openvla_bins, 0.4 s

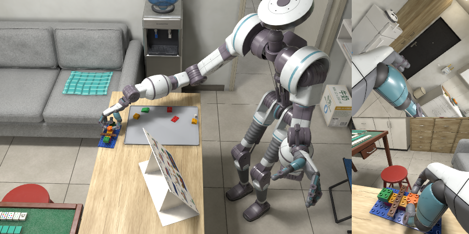R -390 76 2221, -5 98 20, -100 -7 7, 13, tips 24 36 133, 26 83 134, 9 56 79. L 413 253 1328, -71 59 -40, -70 -49 52, 119, tips 21 14 152, 30 -130 154, 6 -130 154. Base. Camera 1616, 0 -73 -68

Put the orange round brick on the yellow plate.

128 131 131 128 128 128 0 128 128 128 128 127 128 128 128 128 128 128 128 128 128 128 255 128 128 128 128 128 128 128 128 128 128 128 128
